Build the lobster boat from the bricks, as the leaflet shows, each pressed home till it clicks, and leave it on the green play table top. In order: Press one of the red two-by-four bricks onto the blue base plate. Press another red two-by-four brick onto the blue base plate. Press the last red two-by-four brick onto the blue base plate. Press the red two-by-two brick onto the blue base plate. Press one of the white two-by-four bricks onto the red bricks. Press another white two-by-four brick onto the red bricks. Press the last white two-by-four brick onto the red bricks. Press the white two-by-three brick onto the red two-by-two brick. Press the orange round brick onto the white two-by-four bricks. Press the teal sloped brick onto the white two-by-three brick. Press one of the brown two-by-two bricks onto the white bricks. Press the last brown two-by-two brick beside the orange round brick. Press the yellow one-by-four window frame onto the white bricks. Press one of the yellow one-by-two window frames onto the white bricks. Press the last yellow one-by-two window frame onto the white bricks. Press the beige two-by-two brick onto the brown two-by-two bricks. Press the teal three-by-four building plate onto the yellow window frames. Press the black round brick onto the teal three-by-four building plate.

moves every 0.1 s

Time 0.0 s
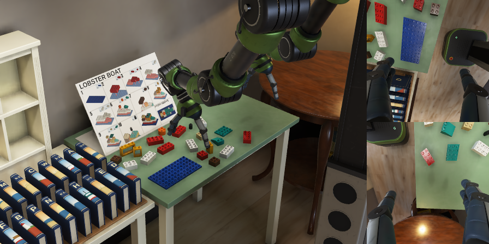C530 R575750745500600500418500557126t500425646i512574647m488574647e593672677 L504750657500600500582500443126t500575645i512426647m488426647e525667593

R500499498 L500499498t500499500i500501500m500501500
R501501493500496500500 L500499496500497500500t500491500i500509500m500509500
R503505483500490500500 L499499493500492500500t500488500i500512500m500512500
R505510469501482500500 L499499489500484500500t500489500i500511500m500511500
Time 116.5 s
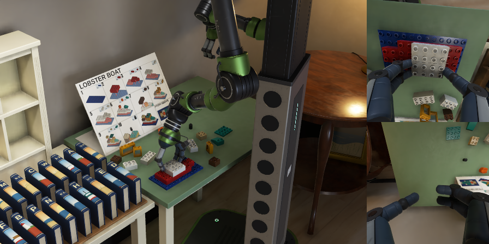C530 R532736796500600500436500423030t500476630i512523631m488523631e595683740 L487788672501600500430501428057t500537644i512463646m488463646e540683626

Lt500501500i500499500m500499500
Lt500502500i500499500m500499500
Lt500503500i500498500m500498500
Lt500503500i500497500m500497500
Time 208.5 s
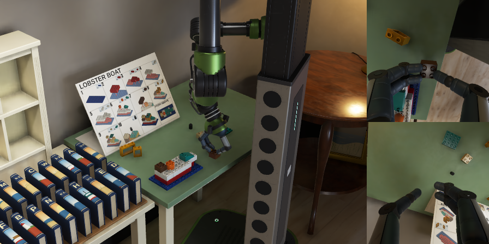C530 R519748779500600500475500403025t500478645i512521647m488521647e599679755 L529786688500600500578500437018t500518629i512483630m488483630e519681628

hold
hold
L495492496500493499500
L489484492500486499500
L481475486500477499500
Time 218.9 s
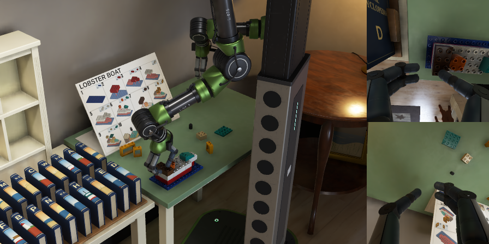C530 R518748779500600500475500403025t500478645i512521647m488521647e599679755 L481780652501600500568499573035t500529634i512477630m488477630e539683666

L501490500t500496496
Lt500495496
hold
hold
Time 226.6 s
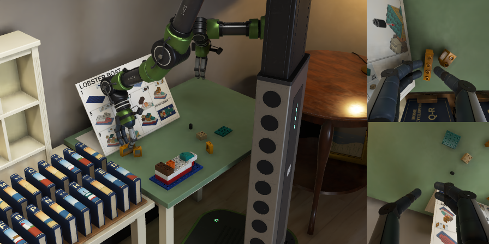C530 R518748779500600500475500403025t500478645i512521647m488521647e599679755 L445788704500600500564500423022t500520646i512481647m488481646e489679678

L501506499
hold
hold
Lt500495500i500505500m500503501
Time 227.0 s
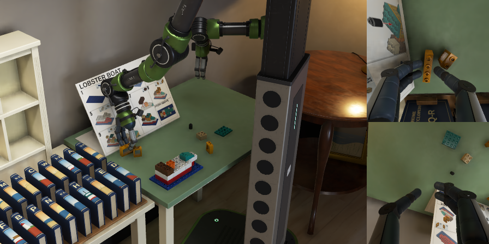C530 R519748779500600500475500403025t500478645i512521647m488521647e599679755 L445789704500600500564500423022t500520646i512481647m488481646e488678679

Li500506500m500504501
Lt500495500i500506500
Lt500495500i500506500m500506500
Lt500499500i500501500m500506500
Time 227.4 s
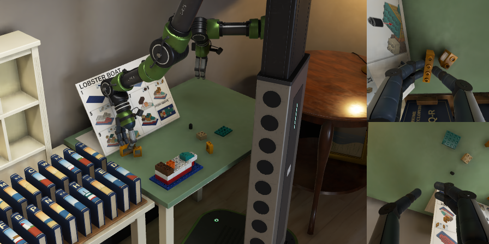C530 R519748779500600500475500403025t500478645i512521647m488521647e599679755 L445789704500600500564500423013t500516646i512486648m488485647e488678679

Lt500497499i500503499m500502499
Lt500494497i500505498m500504498
Lt500490496i500507497m500505497
Lt500490496i500508497m500507497
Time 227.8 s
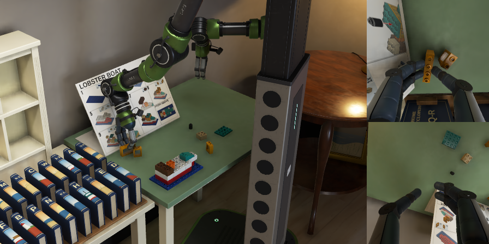C530 R519748779500600500475500403025t500478645i512521647m488521647e599679755 L445789704500600500564500423011t500515645i512487647m488486647e488678679

hold
hold
L501491500500501500500
L502482499500502500500
L508469495500508499500
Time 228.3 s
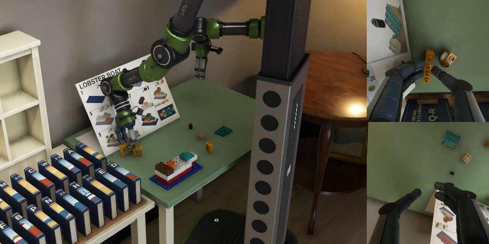C530 R518748779500600500475500403025t500478645i512521647m488521647e599679755 L445787704500600500564500423011t500514645i512487647m488486647e489679678

L515461491500514498500
L524461486501522498500
L532466482501528497500
L538475480501533498500
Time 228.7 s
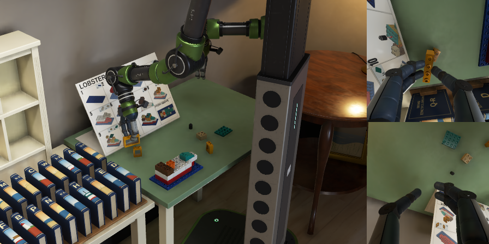C530 R519748779500600500475500403025t500478645i512521647m488521647e599679755 L450776701502600501548500412011t500514645i512487647m488486647e503684669

L542483479501535499500
L545488478501536501500
L548491477501536502500
L550492475501536502500
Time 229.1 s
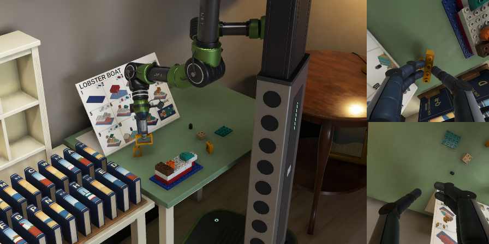C530 R518748779500600500475500403025t500478645i512521647m488521647e599679755 L464771695503600501513501401011t500514645i512487647m488486647e519685657

L550492473501536502500
L550492470501536501500
L549491469501535501500
L548490468502535500500
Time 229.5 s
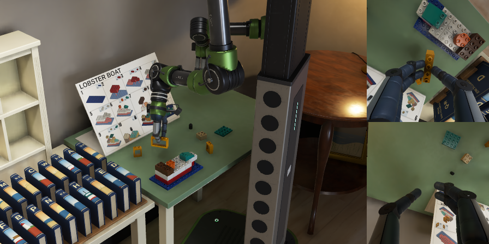C530 R519748779500600500475500403025t500478645i512521647m488521647e599679755 L479769687501600501474501403011t500514645i512487647m488486647e532683639

L546490469503535500500
L542492472503532499500
L536497476504528498500
L527504482503521498500
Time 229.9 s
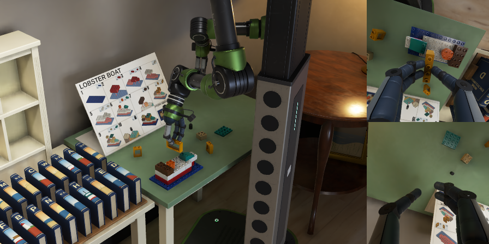C530 R519748779500600500475500403025t500478645i512521647m488521647e599679755 L493766678502600503443504418011t500514645i512487647m488486647e536676620

L519510488503515498500
L511510493
L505508497
L502504499
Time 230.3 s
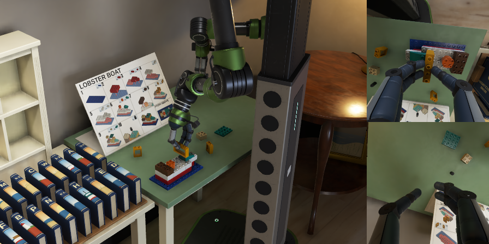C530 R519748779500600500475500403025t500478645i512521647m488521647e599679755 L497769675505600505433507426011t500514645i512487647m488486647e535673614

hold
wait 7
L500500501
hold
hold
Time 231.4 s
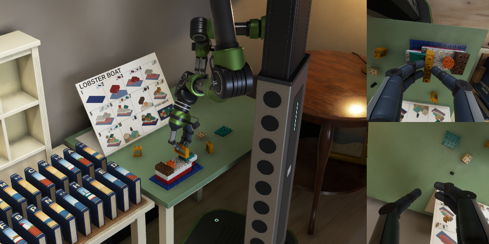C530 R519748779500600500475500403025t500478645i512521647m488521647e599679755 L497770675505600505433507426011t500514645i512487647m488486647e535673614

L498503502499498500500t500485494i500514494m500512495
L497506502498497499500t500475487i500522489m500520491
L497507502498497499500t500471483i500525486m500524488
L498508501i500525487
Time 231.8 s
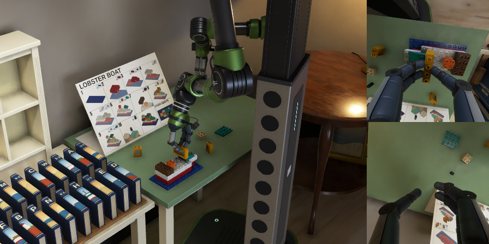C530 R519748779500600500475500403025t500478645i512521647m488521647e599679755 L497771676505600504435506425009t500513644i512487647m488486646e535674616

L499509501
L500510500t500473485i500526487
L501511501
L502511502
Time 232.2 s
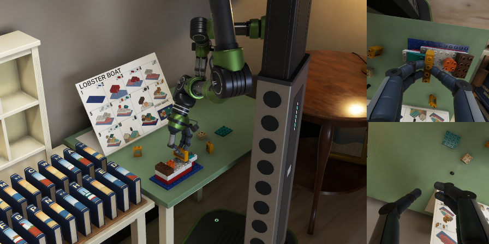C530 R519748779500600500475500403025t500478645i512521647m488521647e599679755 L497775676506600503435506424009t500513644i512487647m488486646e534675618

L502509502
hold
hold
L500501500
hold
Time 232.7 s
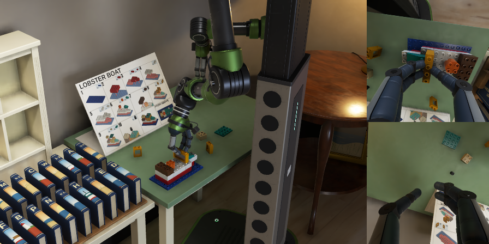C530 R519748779500600500475500403025t500478645i512521647m488521647e599679755 L497776676506600504435506424009t500513644i512487647m488486646e533676619

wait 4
L501500499501499500500
hold
hold
L501501499
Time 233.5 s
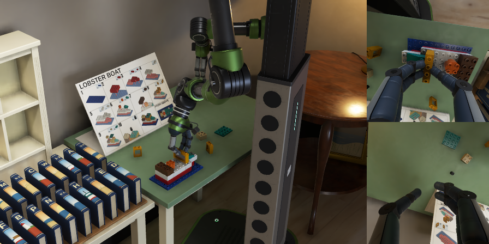C530 R519748779500600500475500403025t500478645i512521647m488521647e599679755 L497777676506600504435507424009t500513644i512487647m488486646e534676619

L501502499
L500503499
L500505500
L500507500
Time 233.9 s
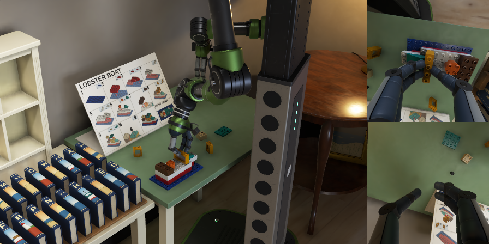C530 R519748779500600500475500403025t500478645i512521647m488521647e599679755 L497777676506600505436507424009t500513644i512487647m488486646e534676619

L501510499
L501513498
L501512498
Lt500472484i500524488
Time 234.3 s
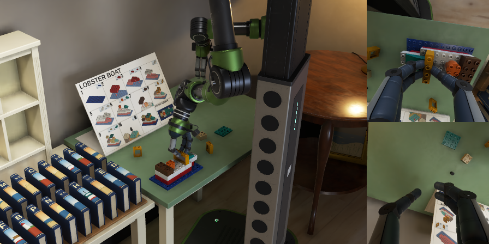C530 R519748779500600500475500403025t500478645i512521647m488521647e599679755 L497779676505600505435507424009t500513644i512487646m488486646e533676620

hold
hold
hold
L500502499
L500496500t500479489i500519492m500518492
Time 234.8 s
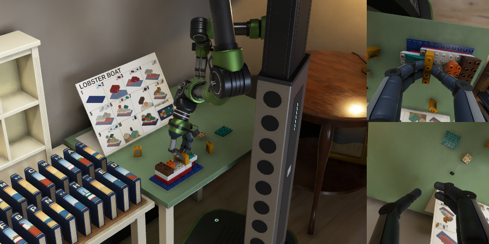C530 R519748779500600500475500403025t500478645i512521647m488521647e599679755 L497779676505600505435507424009t500512644i512487646m488486646e534676619

L500495500t500493497i500507498m500507498
Lt500501500i500499500m500499500
Lt500502500i500498500m500498500
Lt500502500i500497500m500497500
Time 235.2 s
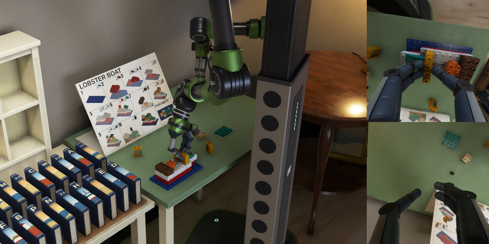C530 R519748779500600500475500403025t500478645i512521647m488521647e599679755 L497778676506600505436507424014t500515644i512485647m488484646e534676619

Lt500503500i500497500m500497500
Lt500506501i500494500m500495500
Lt500506501
hold
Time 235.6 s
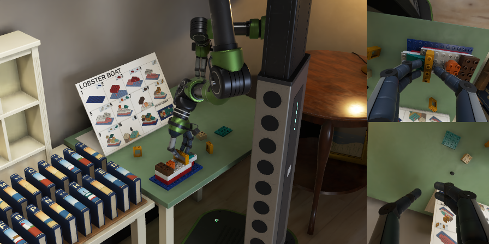C530 R519748779500600500475500403025t500478645i512521647m488521647e599679755 L497778676505600504436507424025t500521645i512479647m488479646e534676619

hold
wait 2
R501504492500494500500 L496489497500498498500t500501500
R501508483500487500500 L492478493499497497500
R502512473500480500500 L483471485498493494500
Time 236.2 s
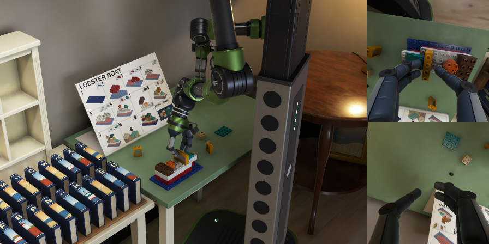C530 R519749777500600500479501402025t500478645i512521647m488521647e600678757 L496775675507600505437508423027t500523645i512478647m488479646e536675619

R503515467500475500500 L477470478498490492500
R504516463499472499500 L470472471497487490500
R503517461499471499500 L465475464496486489500
R503518459499470499500 L462477459495485489500
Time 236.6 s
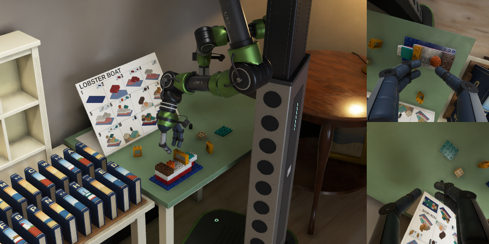C530 R520754767501600501507501400025t500478645i512521647m488521647e602677766 L489766667516599504447512416028t500523645i512478647m488479646e551675631

R503519456498467500500 L459479450494483489500
R503520452498465500500 L458479443494482490500
R504521449498463500500 L460479436494482492500
R504521447498462500500 L465479431495483495500
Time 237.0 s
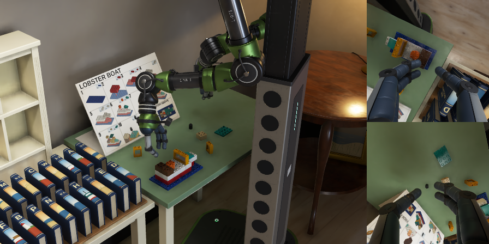C530 R520760753501600500541500409025t500478645i512521647m488521647e597677778 L476760652526596503465512407028t500523645i512478647m488479646e549680652

R506521447498462499500 L472479427496485499500
R506521446498462500500 L478479425497486502500
R507522445498462500500 L484477424497487506500
R508523444499462500500 L488475425496487508500
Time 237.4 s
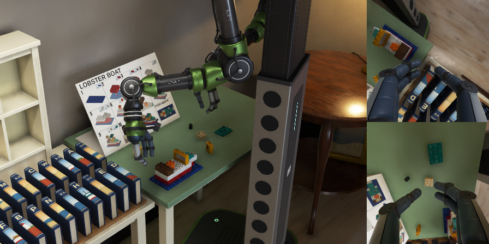C530 R522766737501600500574499433025t500478645i512521647m488521647e587678785 L468753630526596505480510403028t500523645i512478647m488479646e540683663

R508523443499462500500 L491472425495488510500
R509523443499462501500 L493469427495488511500
R509522444499463501500 L494467427495488511500
R510523448499465501500 L494465428495487511500
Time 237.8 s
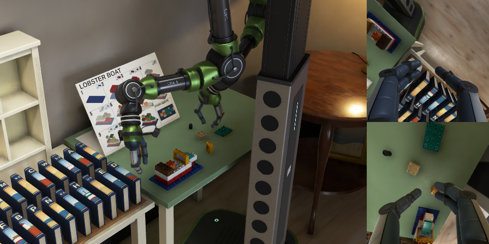C530 R525774719501600500594500467025t500478645i512521647m488521647e576681783 L466745607515599504492505400028t500523645i512478647m488479646e532684667

R508525458499472500500 L493465428495487509500
R506525470499480500500 L491466429495487508500
R504519482 L490467428496486506500
R502512491500494500500 L488468429497486505500
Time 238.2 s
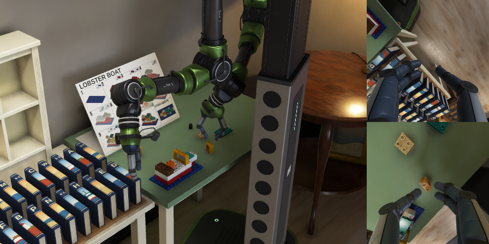C530 R527781708500600500600500492025t500478645i512521647m488521647e571683777 L463734585505600501506501400028t500523645i512478647m488479646e521685661

L486468428498485503500
R500502499500499500500 L485469429499485502500
L484469429499484502500
L484469429499484502500
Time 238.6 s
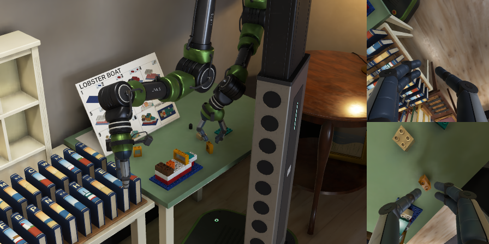C530 R527782707500600500600500494025t500478645i512521647m488521647e570683776 L458725563502600501522500403028t500523645i512478647m488479646e507684645

R501500501 L484469430499484501500
L484470434499485501500
L486474443499488501500
L489478455499490501500
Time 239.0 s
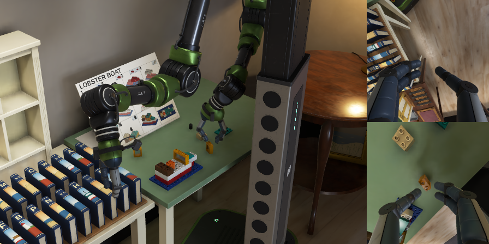C530 R527782707500600500600500494025t500478645i512521647m488521647e570683776 L453717542501600501538500407028t500523645i512478647m488479646e495677627

L494485471
hold
hold
hold
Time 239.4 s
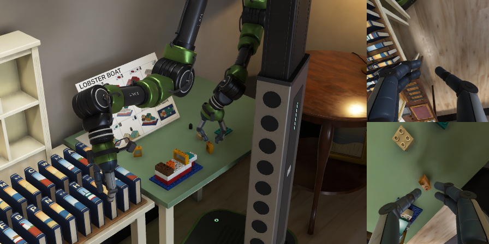C530 R527782707500600500600500494025t500478645i512521647m488521647e571683776 L451713534500600500543500409028t500523645i512478647m488479646e492674620

hold
hold
R501489500500503500500 L500487500
R500480500500508500500 L500472500
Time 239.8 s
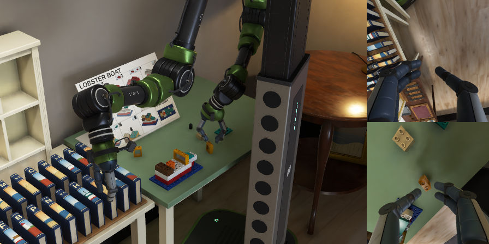C530 R527782707500600500600500494025t500478645i512521647m488521647e571683776 L451713534500600500543500410028t500523645i512478647m488479646e492674620

R500476501499516500500 L500452500
R500480501499524500500 L500439500
R500488502499531500500 L500431500
R500495501500535500500 L500430500
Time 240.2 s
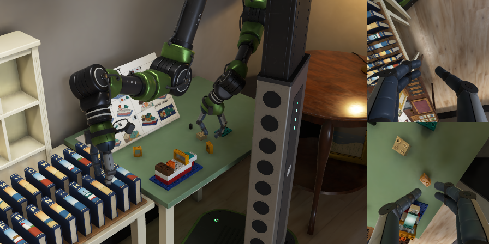C530 R527776707500600499596499473025t500478645i512521647m488521647e571683777 L451697534500600499543500410028t500523645i512478647m488479646e489671617

R500499501500536500500 L501438500
R500501501500537500500 L501449501
R499500501500537500500 L501466501
R500500502500537499500
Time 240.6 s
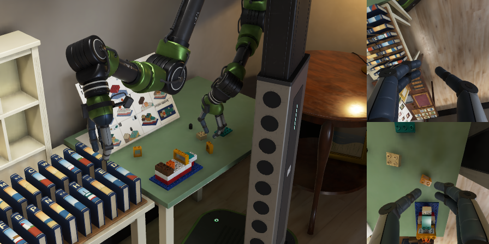C530 R526776708500600498579499438025t500478645i512521647m488521647e569684771 L451680534500600500543500410028t500523645i512478647m488479646e486667612

R500500502500537499500
R500500502500536499500
R500500502500537499500
R499500501500536500500
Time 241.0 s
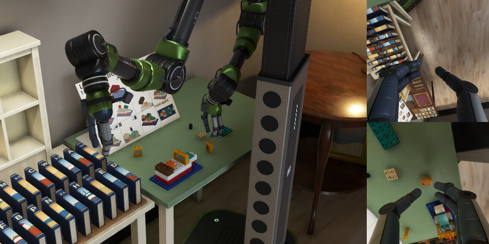C530 R526776708500600498549498413025t500478645i512521647m488521647e567685766 L451678534500600500543500409028t500523645i512478647m488479646e485667611

R500501502500537500500
R500502502500537500500
R500502501500537499500
R500502501500537499500
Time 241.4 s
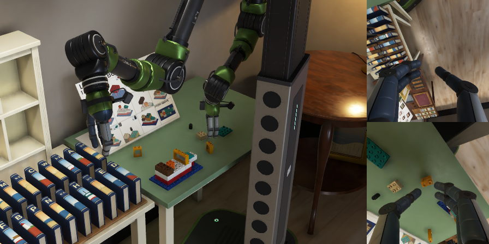C530 R526776708499600498511498401025t500478645i512521647m488521647e566685762 L451678534500600500543500410028t500523645i512478647m488479646e485666611

R500502501500536499500
R500502501500536500500
R500502502499536500500
R500502501499537500500
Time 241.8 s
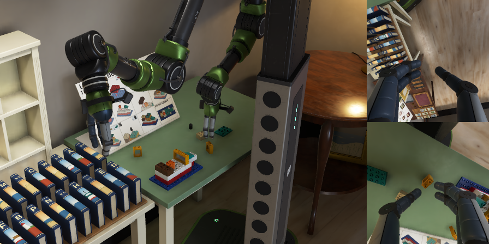C530 R526777708499600498473497404025t500478645i512521647m488521647e565685759 L451678534500600500543500410028t500523645i512478647m488479646e485667611

R500502501499537499500
R500501501499537499500
R499501501500537499500
R499501501501536499500
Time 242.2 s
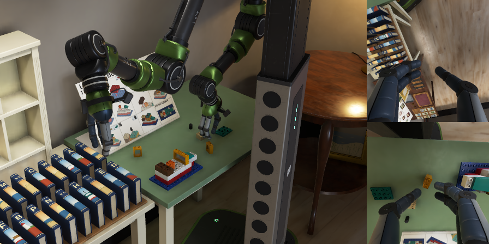C530 R525778709498600497438497422025t500478645i512521647m488521647e564685758 L451678534500600500543500410028t500523645i512478647m488479646e485667611

R500503500501535498500
R500505500502533498500
R501510501501528498500
R501514501501521499500
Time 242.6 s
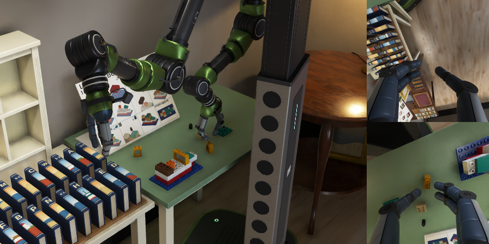C530 R525779709500600500414499449025t500478645i512521647m488521647e563685757 L451678534500600500543500410028t500523645i512478647m488479646e485667611

R501513501501513499500
hold
hold
hold
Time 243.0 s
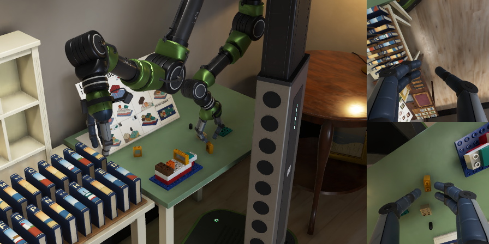C530 R525782709500600500409501459025t500478645i512521647m488521647e562685756 L451678534500600500543500410028t500523645i512478647m488479646e485667611

hold
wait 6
L503498501
hold
hold
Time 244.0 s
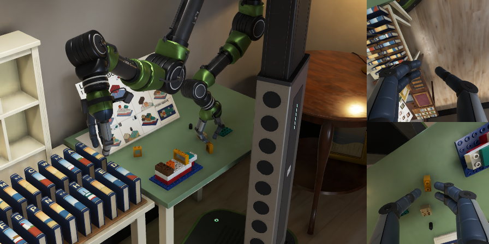C530 R525782709501600500409501459025t500478645i512521647m488521647e562685756 L451678534500600500543500410028t500523645i512478647m488479646e486667611

hold
hold
R501505500499500501500
R501510499499499501500
R501515499
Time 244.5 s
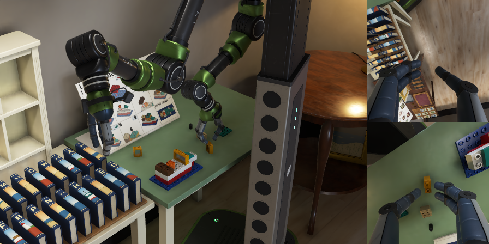C530 R525784709500600500409500459025t500478645i512521647m488521647e561685756 L451678534500600500543500410028t500523645i512478647m488479646e486667611

R501516499
R501514500
R501510500
R501506500
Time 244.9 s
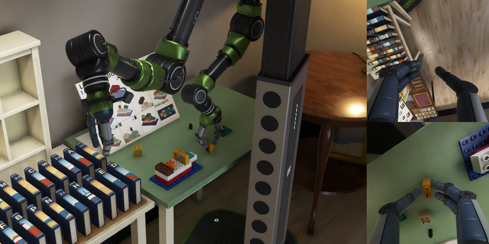C530 R525788708500600500409500458025t500478645i512521647m488521647e559685753 L451678534500600500543500410028t500523645i512478647m488479646e486667611

hold
hold
Rt500504500i500496500m500495500
Rt500505500i500495500
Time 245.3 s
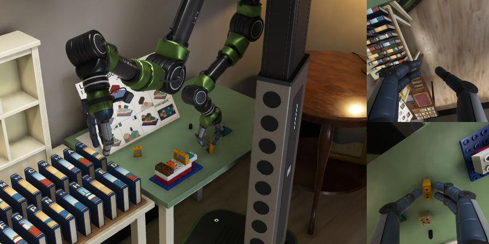C530 R525789708500600500409500458022t500480645i512519647m488519647e559685753 L451678534500600500543500410028t500523645i512478647m488479646e486667611

Rt500505500m500495500
Rt500505500i500495500m500494500
Rt500505500i500495500m500495500
Rt500502500i500495500m500494500
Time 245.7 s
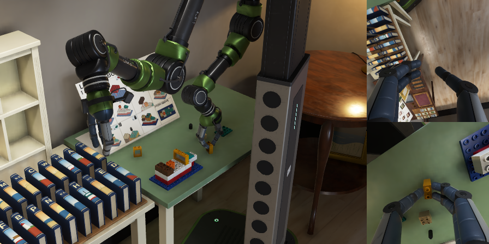C530 R525789708500600500409500458013t500484646i512515647m488514647e559685753 L451678534500600500543500410028t500523645i512478647m488479646e486667611

Rt500502499i500499499m500498499
Rt500506497i500497498m500496498
Rt500509496i500495498m500494497
Rt500509496i500494498m500493497
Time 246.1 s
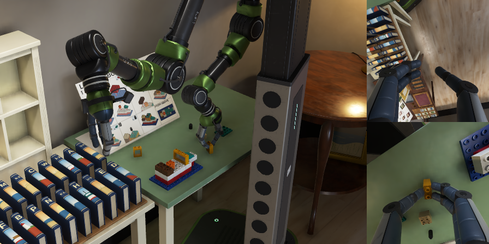C530 R525789708500600500409500458011t500485645i512514646m488514647e559685753 L451678534500600500543500410028t500523645i512478647m488479646e486667611

Rt500508497
hold
hold
R494494495500506500500
R487487489500512501500
